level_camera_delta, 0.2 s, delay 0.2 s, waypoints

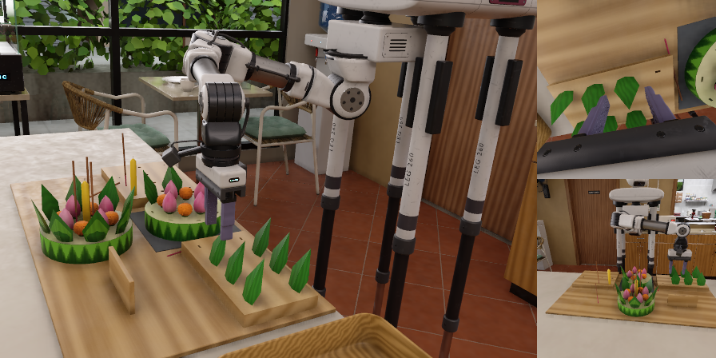R -63 410 876, 1 100 1, -48 -1 88, 58. Base. Camera 517, 2 34 94, 100 -6 0

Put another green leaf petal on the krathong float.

R500504500500498500500 B499500500
